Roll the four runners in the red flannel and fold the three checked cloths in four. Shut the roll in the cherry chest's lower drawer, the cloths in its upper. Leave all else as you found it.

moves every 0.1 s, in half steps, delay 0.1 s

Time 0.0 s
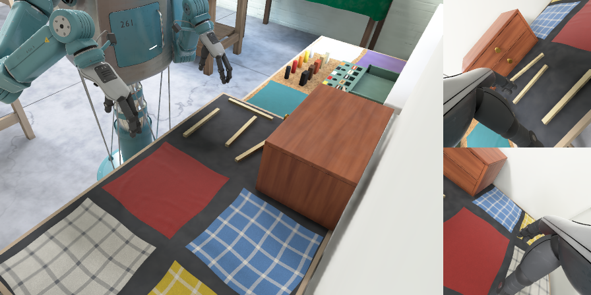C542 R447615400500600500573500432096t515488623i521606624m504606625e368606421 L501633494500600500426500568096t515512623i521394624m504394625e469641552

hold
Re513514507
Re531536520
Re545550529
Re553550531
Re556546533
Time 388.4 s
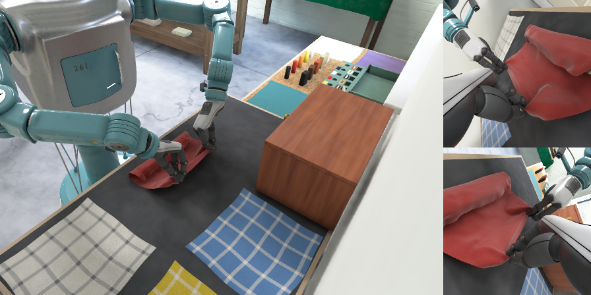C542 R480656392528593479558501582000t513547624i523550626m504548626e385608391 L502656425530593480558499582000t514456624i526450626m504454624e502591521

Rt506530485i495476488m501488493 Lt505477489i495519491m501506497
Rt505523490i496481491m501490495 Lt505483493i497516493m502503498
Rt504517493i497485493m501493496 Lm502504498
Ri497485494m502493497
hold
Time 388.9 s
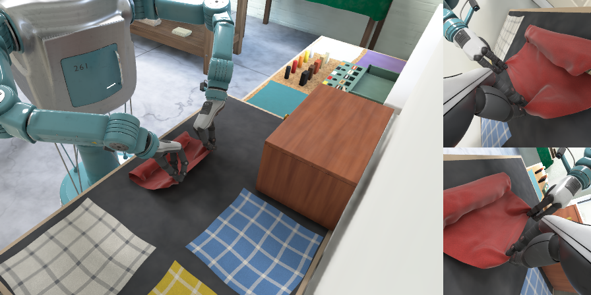C542 R480656392528594479558501582000t512547624i522550626m502547625e385608391 L503655425529594480558499582000t514454624i525449626m504454624e502591521

hold
Li494515494
L499500502498500499500
R495494502499500497500 L494496504497500497500
R489488507498500495500 L491490507498500495500i499517493
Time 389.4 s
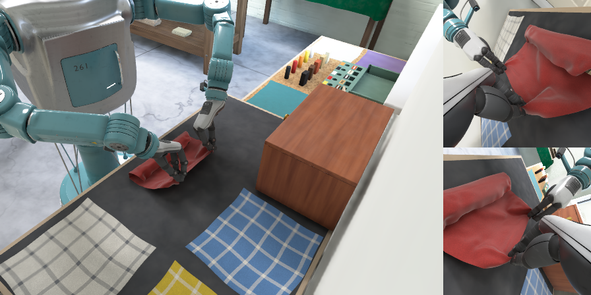C542 R480656392528594479558501582000t510546624i518552626m503550628e385608391 L502656425529593480558499582000t512454624i520448626m504453625e502591522

R481480512494500492500e463486478 L483480513494500492500t506479492i500520492m501508496
R474474519491500488500 L474474520493502491500t506475489i499522490m501509495
R469470523492500487500 L470470524491502488500t505476489
R467472522492500487500 L468472525491500488500t505475489
R464476523492500487500t508519493i501482493m502489494 L463476525489500488500t505472486i495524488m502508495
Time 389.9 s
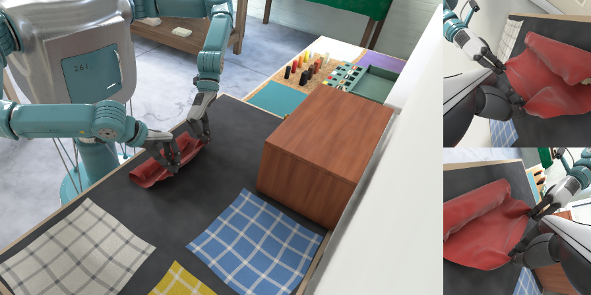C542 R474650396536590474558501582000t509546624i518552626m503551628e375605386 L498650429537589474558500581000t513454624i523448626m503454624e503585527

R463480525492500487500t507517494i501483493 L463482527490500486500t506469484i495526487m502509495e503486529
R463486527492500487500t506519493i499482493 L460488528492500487500t506466481i494529485m502510494
R460490528490500486500t505523490i495482492m500490494 L458490528492500487500t507464479i494530484
R458492530490500486500t504527487i493482491m500489493 L460492530491500488500m501511493
R458492530492500487500t506530485i494478489m501488492 L460494530490500486500
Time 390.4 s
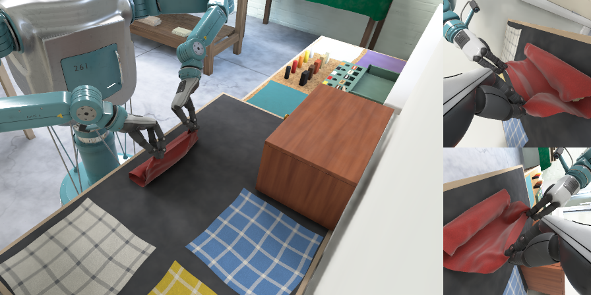C542 R465645403547582466558500581000t513546624i524549625m504548627e361603382 L488645436547582467558500581000t514454624i523447626m504454624e504583535

R458500528491500488500t507533483i495475487m502487492 L460500528490500486500t506468482i495528486m501509494
R461506526491500488500t507536480i495473485m502485491 L461506526490500486500t505471485i495525488m501508495
R461514526492500487500 L463514527492500487500t505472486
R461520526490498486500t507529485i496476488m501487493 L463518527492500487500t504479491i496520491m501505497
R463524527489498488500t506522490i496481491m502490494 L463522527490500486500t503484493i497517493m500504498
